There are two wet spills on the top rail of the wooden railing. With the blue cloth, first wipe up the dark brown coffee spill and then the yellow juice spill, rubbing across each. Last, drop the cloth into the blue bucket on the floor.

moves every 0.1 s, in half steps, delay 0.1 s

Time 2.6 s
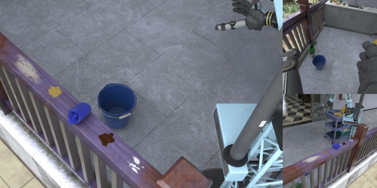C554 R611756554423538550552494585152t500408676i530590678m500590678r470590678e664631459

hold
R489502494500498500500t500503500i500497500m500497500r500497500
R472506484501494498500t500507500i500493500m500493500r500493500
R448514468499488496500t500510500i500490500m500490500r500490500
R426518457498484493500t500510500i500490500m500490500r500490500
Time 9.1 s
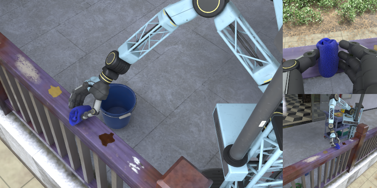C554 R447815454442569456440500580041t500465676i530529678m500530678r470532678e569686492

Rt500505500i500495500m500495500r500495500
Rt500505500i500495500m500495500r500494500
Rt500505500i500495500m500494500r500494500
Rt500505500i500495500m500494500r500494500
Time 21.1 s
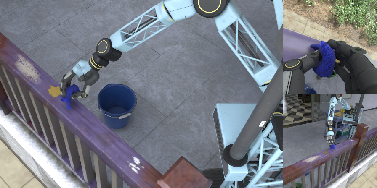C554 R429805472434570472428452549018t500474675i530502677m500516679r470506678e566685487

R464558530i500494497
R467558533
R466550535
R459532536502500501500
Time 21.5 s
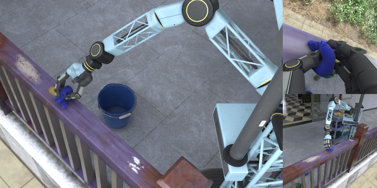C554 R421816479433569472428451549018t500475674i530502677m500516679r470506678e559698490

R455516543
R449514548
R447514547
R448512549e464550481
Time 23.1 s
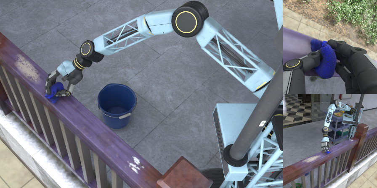C554 R414817480433569474429449549018t500476674i530502677m500517679r470507678e554702486

R551508488
R531508520
R505508540
R477508551
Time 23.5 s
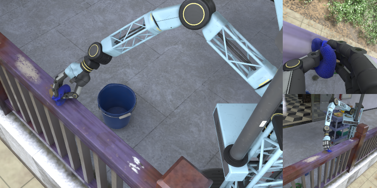C554 R419817483433569474429450549018t500475674i530502677m500517679r470507678e558700490

R461508550
R451506548
R449506548
R448508545
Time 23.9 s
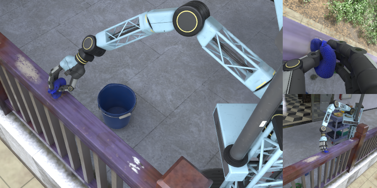C554 R411817492434570473428451549018t500475674i530502677m500517679r470507678e552708487

R450506539
R454506522
R465506498e475528474
R492506474
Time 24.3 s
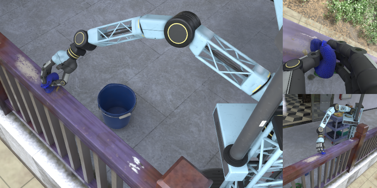C554 R402817497434570473428451549018t500475674i530502677m500517679r470507678e546717483

R519506454
R542506449
R550506448
R552506451
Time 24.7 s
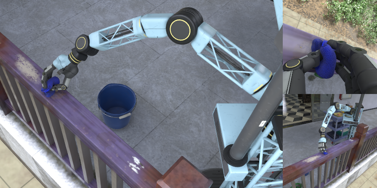C554 R408817488433569474429450549018t500476674i530502677m500517679r470507678e550708484

R554508451
R555508454
R550506461
R531508484
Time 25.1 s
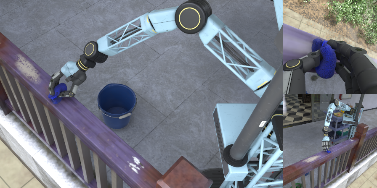C554 R419817479433569474429449549018t500476674i530502677m500517679r470507678e557700488

R507508509
R483508530
R465506545
R453506549
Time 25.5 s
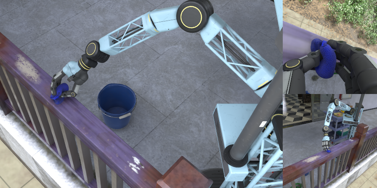C554 R414817485433570473428450549018t500475674i530502677m500517679r470507678e555703487

R449506548
R449506548
R450504546
R460496541500504500500
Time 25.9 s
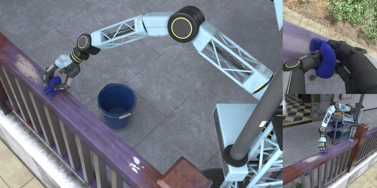C554 R404817495434570473428451549018t500475674i530502677m500517679r470507678e548713484

R472480537496508501500
R487452538490518499500
R503430539486526497500
R523430536485530495500
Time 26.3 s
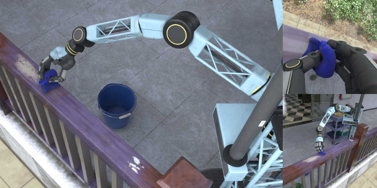C554 R402807503432569477435457563018t500475674i530501676m500517679r470507678e547712482

R544446531483530494500
R566470528481530493500
R586484527479532494500e553420517
R599492525477532492500e559424519
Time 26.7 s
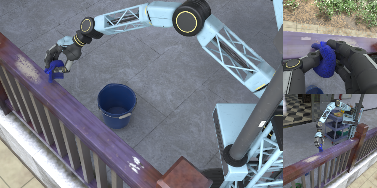C554 R415802508430569482447468579018t500475674i530501676m500516679r470507678e557696485

R598494524479532493500i500495498e560432522
R579496518483526494500
R557498512487518495500
R530500506
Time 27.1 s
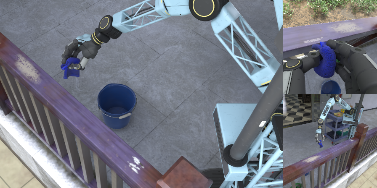C554 R431801512430570486462480590018t500475674i530500676m500516679r470507678e568685489

R510500501497502497500
hold
hold
R500500500
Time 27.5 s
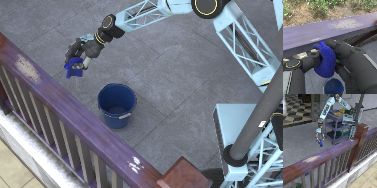C554 R432801512431571486462481591018t500475674i530500676m500516679r470507678e568684489

R500500500498502499500
hold
hold
R502500501
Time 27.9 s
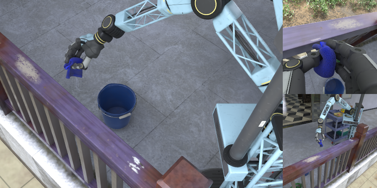C554 R432801512431571486463482591018t500475674i530500676m500516679r470507678e568684489

hold
hold
hold
hold
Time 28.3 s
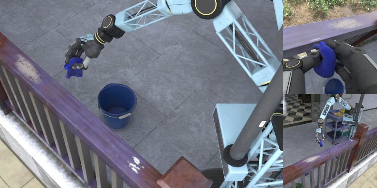C554 R432801512431571486463482591018t500475674i530500676m500516679r470507678e568684489

hold
hold
hold
hold
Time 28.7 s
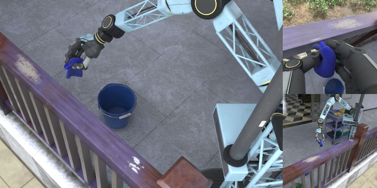C554 R432801512431571486463482591018t500475674i530500676m500516679r470507678e568684489

hold
hold
hold
hold
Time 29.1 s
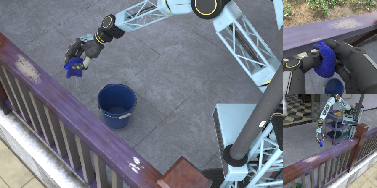C554 R432801512431571486463482591018t500475674i530500676m500516679r470507678e568684489

hold
hold
hold
hold
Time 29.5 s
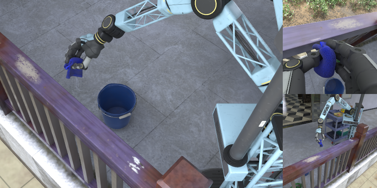C554 R432801512431571486463482591018t500475674i530500676m500516679r470507678e568684489

hold
hold
hold
hold
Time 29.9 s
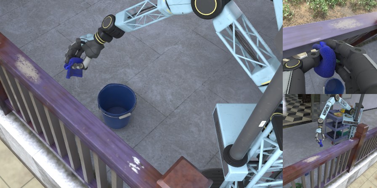C554 R432801512431571486463482591018t500475674i530500676m500516679r470507678e568684489

hold
hold
hold
hold
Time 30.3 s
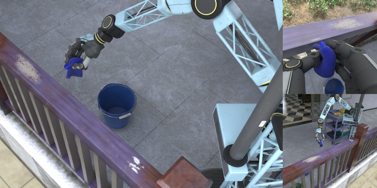C554 R432801512431571486463482591018t500475674i530500676m500516679r470507678e568684489

hold
hold
hold
hold
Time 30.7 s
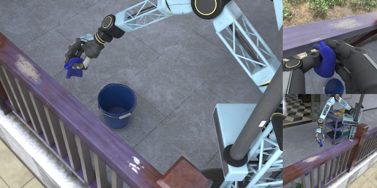C554 R432801512431571486463482591018t500475674i530500676m500516679r470507678e568684489

hold
hold
hold
hold
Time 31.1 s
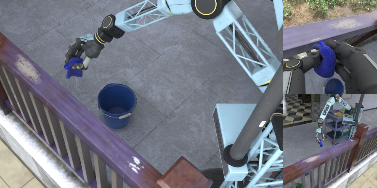C554 R432801512431571486463482591018t500475674i530500676m500516679r470507678e568684489

hold
hold
hold
hold
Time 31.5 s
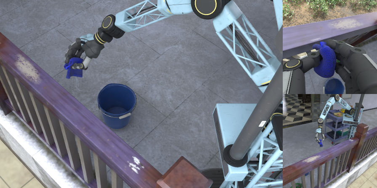C554 R432801512431571486463482591018t500475674i530500676m500516679r470507678e568684489

hold
hold
hold
hold
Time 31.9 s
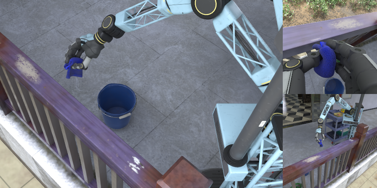C554 R432801512431571486463482591018t500475674i530500676m500516679r470507678e568684489

hold
hold
hold
hold
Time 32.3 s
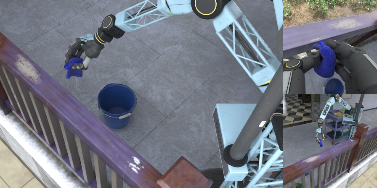C554 R432801512431571486463482591018t500475674i530500676m500516679r470507678e568684489

hold
hold
hold
hold
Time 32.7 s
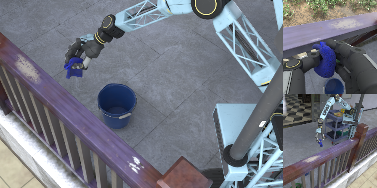C554 R432801512431571486463482591018t500475674i530500676m500516679r470507678e568684489

hold
hold
hold
hold
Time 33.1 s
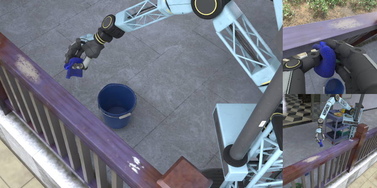C554 R432801512431571486463482591018t500475674i530500676m500516679r470507678e568684489

hold
hold
hold
hold
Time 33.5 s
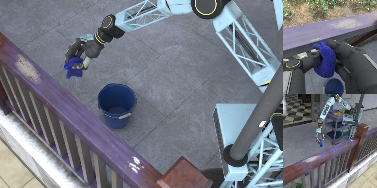C554 R432801512431571486463482591018t500475674i530500676m500516679r470507678e568684489

hold
hold
hold
hold
